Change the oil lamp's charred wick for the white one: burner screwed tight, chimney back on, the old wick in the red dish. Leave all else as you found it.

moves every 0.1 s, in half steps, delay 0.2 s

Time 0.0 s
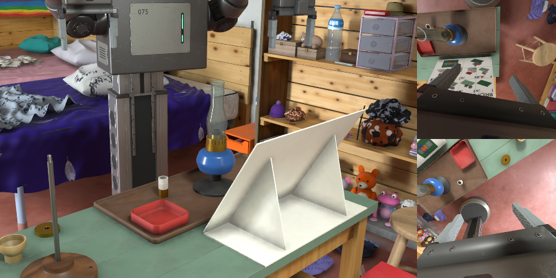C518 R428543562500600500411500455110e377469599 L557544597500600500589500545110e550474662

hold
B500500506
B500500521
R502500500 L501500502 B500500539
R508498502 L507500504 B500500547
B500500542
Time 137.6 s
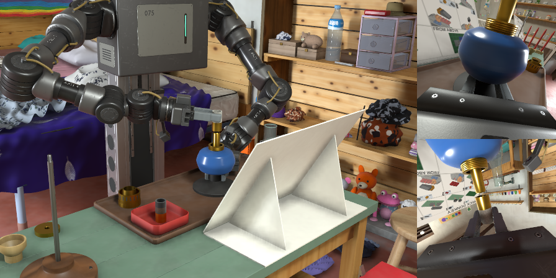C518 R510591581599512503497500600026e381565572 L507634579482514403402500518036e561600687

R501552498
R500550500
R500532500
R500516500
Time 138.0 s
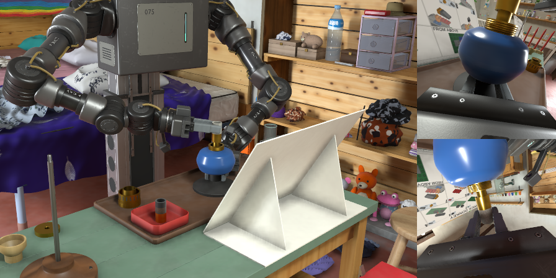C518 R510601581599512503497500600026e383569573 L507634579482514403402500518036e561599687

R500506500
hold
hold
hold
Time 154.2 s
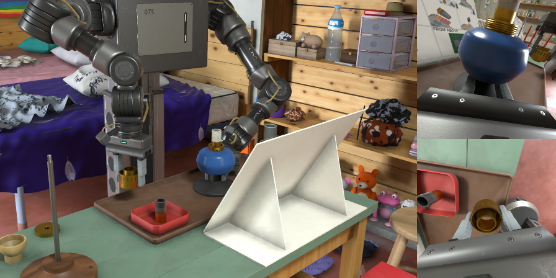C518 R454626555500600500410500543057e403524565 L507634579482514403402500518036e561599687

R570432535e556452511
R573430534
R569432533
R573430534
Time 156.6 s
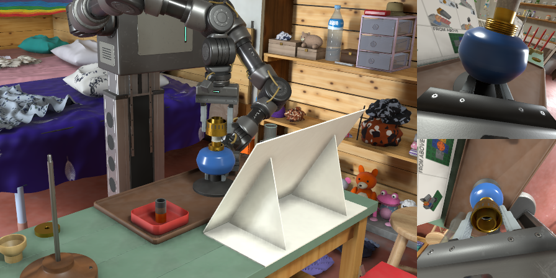C518 R507601581500600500401500514057e450509581 L507634579482514403402500518036e561599687

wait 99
R500502500
R500504500
R500506500
R500508500
R501508498
R503508499
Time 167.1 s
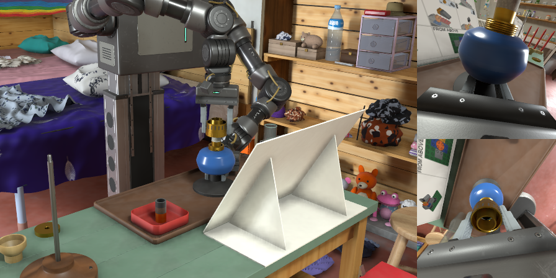C518 R507602581500600500401500514057e450510580 L507634579482514403402500518036e561599687

hold
R500502500
hold
hold
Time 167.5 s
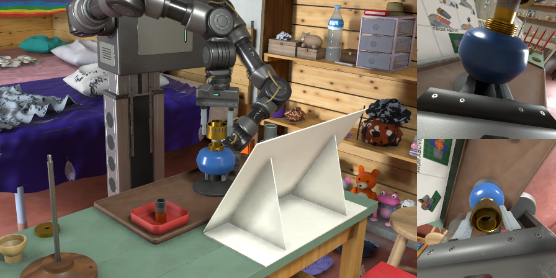C518 R508603581500600500401500514057e450510580 L507634579482514403402500518036e561599687

hold
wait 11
R500514500
R500528500
R500530500
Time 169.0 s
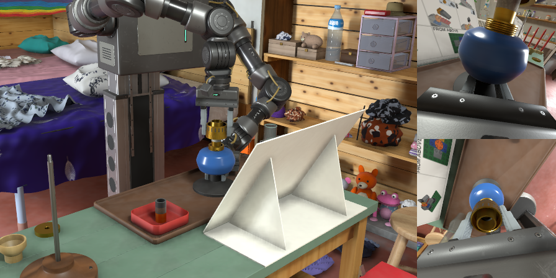C518 R508603581500600500401500514057e450511580 L507634579482514403402500518036e561599687

R500524500
R500522500
R501518498
R503510499
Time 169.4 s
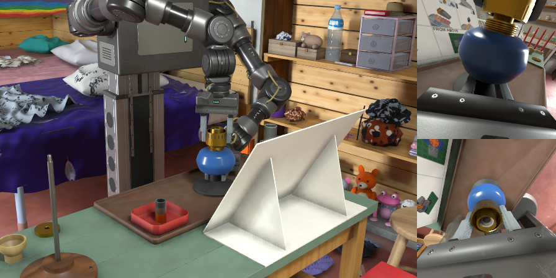C518 R507609581500600500401500514057e451515580 L507634579482514403402500518036e561599687

hold
hold
hold
hold
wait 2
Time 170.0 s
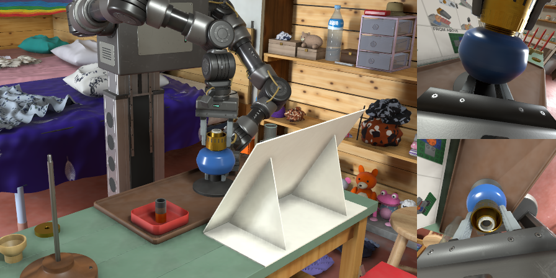C518 R508611581500600500401500514057e452516580 L507634579482514403402500518036e561599687

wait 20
R501504498500546500500
R501504498500592500500
R501504498500612500500
R501504498500612500500e496518494
R501504498500612500500e500502500
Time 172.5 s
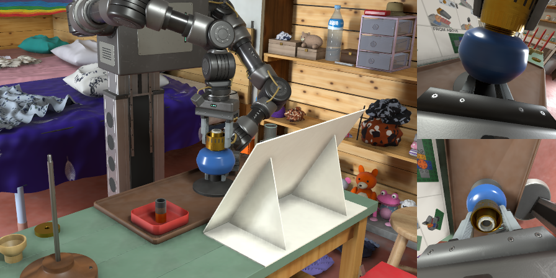C518 R508611581500600500422500562057e451519579 L507634579482514403402500518036e561599687

R501504498500612500500
R501504498500614500500e500500500
R501504498500612500500
R501504498500612500500e500500500
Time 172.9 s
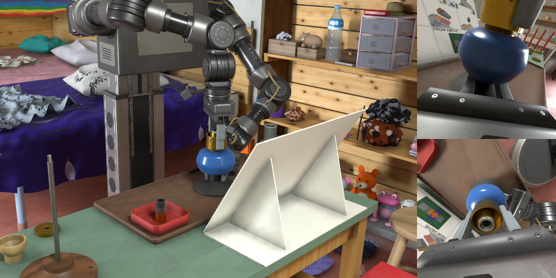C518 R508611581500600500492500600057e451520578 L507634579482514403402500518036e561599687

R501504498500612500500e500500500
R501504498500612500500e502500501
R501504498500612500500e502500501
R501504498500612500500e502500501
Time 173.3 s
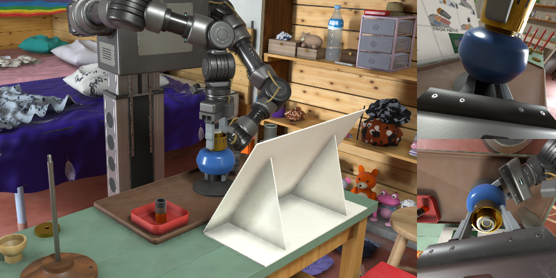C518 R508611581500600500575500566057e451520578 L507634579482514403402500518036e561599687

R501504498500612500500e502500501
R501504498500612500500e502502501
R501504498500610500500e502502501
R501504498500612500500e502504501
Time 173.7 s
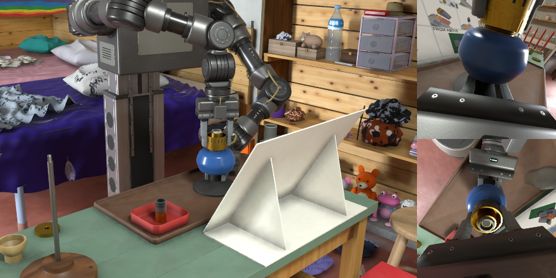C518 R508611581500600500599500490057e451519578 L507634579482514403402500518036e561599687

R501504498500612500500e502502501
R501504498500612500500
R501504498500612500500e502502501
R501504498500612500500e500500500
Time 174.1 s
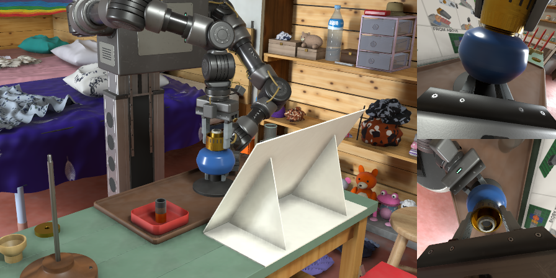C518 R508611581500600500560500420057e450520578 L507634579482514403402500518036e561599687

R501504498500612500500e505494504
R501504498500612500500
R501504498500610500500e502502501
R501504498500610500500
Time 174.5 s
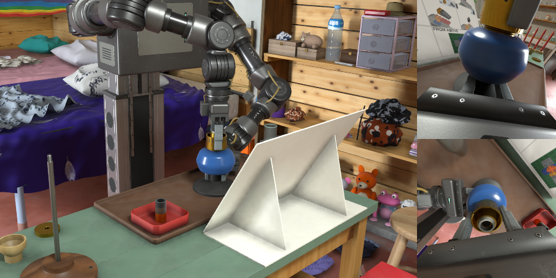C518 R507611581500600500482500402057e451520578 L507634579482514403402500518036e561599687

R501504498500606500500e499510497
R501504498500568500500
hold
R501504498500504500500
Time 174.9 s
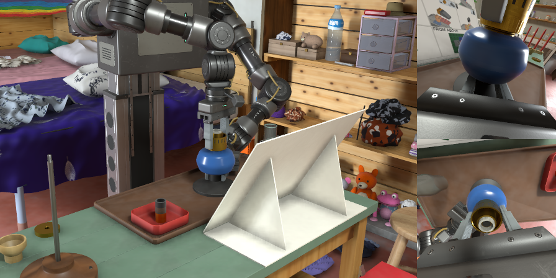C518 R508611581500600500431500428057e450521578 L507634579482514403402500518036e561599687

hold
hold
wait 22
R501504498500498500515
hold
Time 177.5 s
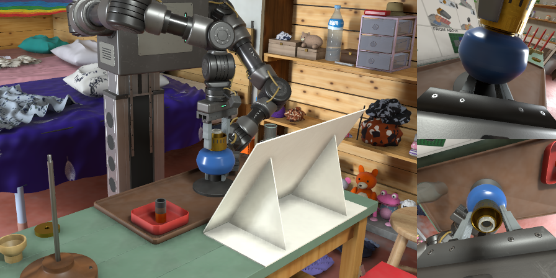C518 R508611581500600500429500429057e450521578 L507634579482514403402500518036e561599687

hold
hold
R501500498500492500500
R501500498500454500500
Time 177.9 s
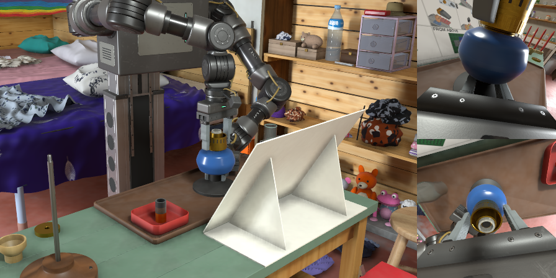C518 R507611581500600500430500429072e450522578 L507634579482514403402500518036e561599687

R501502498500412500500
R501502498500392500500
R501500498500386500500e509474510
R501500498500388500500
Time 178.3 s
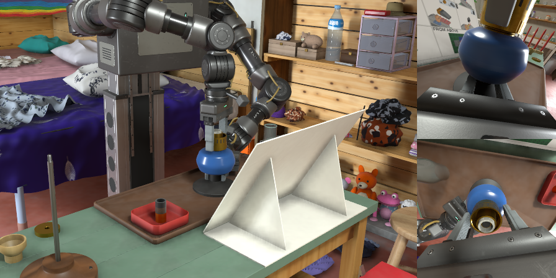C518 R508611581500600500476500403072e451519578 L507634579482514403402500518036e561599687

R501500498500390500500
R500502500500388500500e510474512
R500500500500388500500
R500500500500388500500
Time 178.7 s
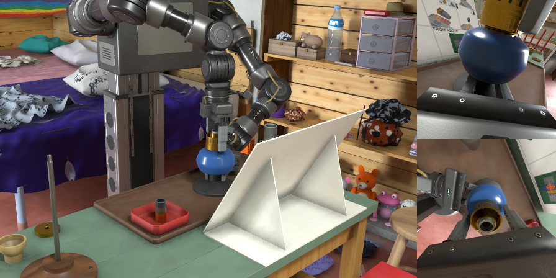C518 R507611581500600500555500417072e452513581 L507634579482514403402500518036e561599687

R501500498500388500500e507486509
R501502498500386500500e503498503
R501500498500388500500
R501502498500388500500e502500501
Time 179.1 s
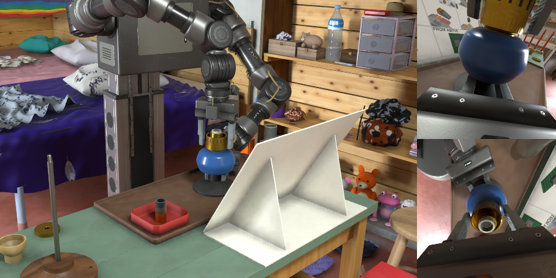C518 R507611581500600500600500495072e454510582 L507634579482514403402500518036e561599687

R501502498500386500500e499504497
R501502498500386500500e499504497
R503500499500386500500e500500500
R501500498500386500500e500500500
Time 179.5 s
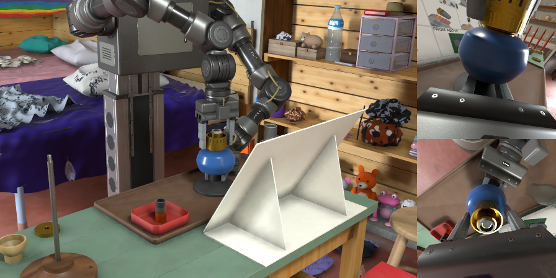C518 R507611581500600500578500562072e454510582 L507634579482514403402500518036e561599687

R501502498500388500500e500500500
R501500498500388500500e500500500
R500500500500388500500e500500500
R500500500500388500500e498500499
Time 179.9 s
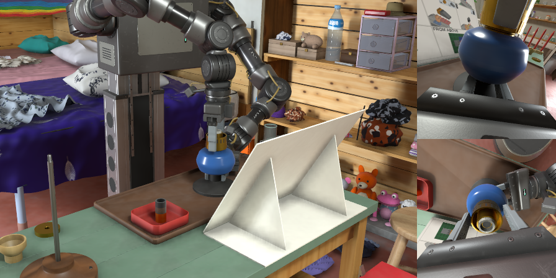C518 R508611581500600500505500600072e454510583 L507634579482514403402500518036e561599687

R501502498500394500500
R501502498502434501500
hold
hold
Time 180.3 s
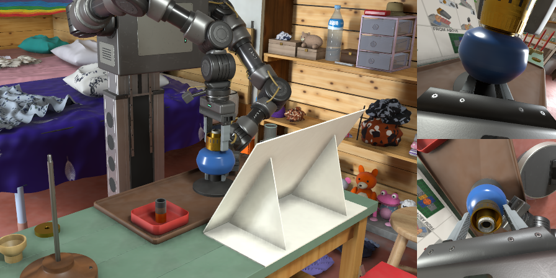C518 R507611581500600500440500580072e454509583 L507634579482514403402500518036e561599687

R501502498500500500460
R501502498500500500460
R501502498500500500460
R501500498500500500460
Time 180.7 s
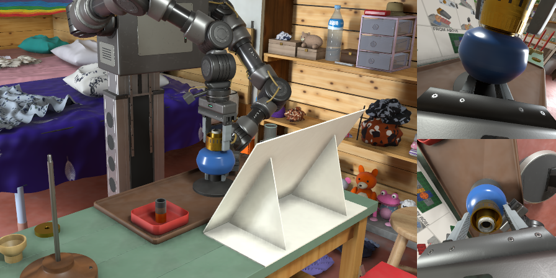C518 R507611581500600500439500579064e454509583 L507634579482514403402500518036e561599687

R501500498500500500490
R501500498500500500490
R501502498500508500490
R501502498500546500500
R501502498500588500500
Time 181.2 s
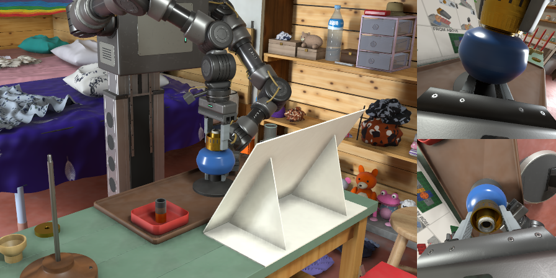C518 R508611581500600500440500580056e454509583 L507634579482514403402500518036e561599687

R501502498500610500500
R501502498500612500500
R501502498500614500500
R501502498500614500500
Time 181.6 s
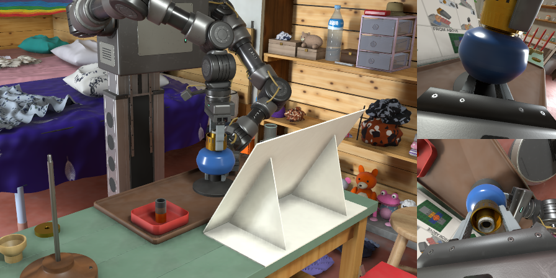C518 R508611581500600500498500600056e452514581 L507634579482514403402500518036e561599687

R501502498500614500500
R501502498498612499500
R501502498498612499500e497508497
R501500498500612500500e500498500
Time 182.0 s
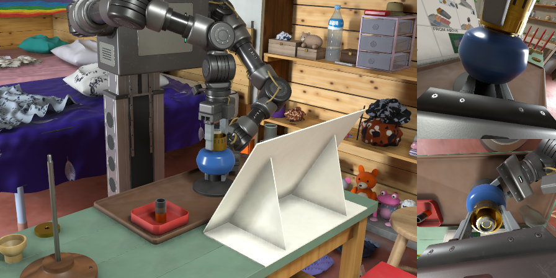C518 R508611581500600500573500568056e451520578 L507634579482514403402500518036e561599687

R501502498500612500500e500496500
R501502498500614500500e500500500
R500502500500612500500e500500500
R500502500500612500500e500502500
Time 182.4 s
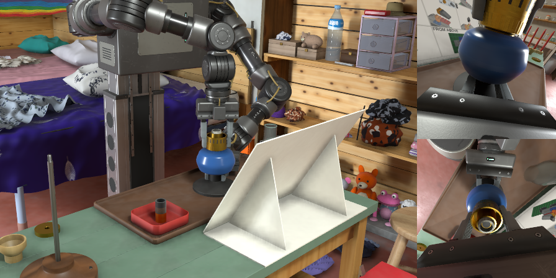C518 R508611581500600500600500492056e451520578 L507634579481514403402500519036e561599687

R500502500500614500500e502502501
R501502498500612500500e500502500
R501502498500614500500e502502501
R501500498500612500500e500498500
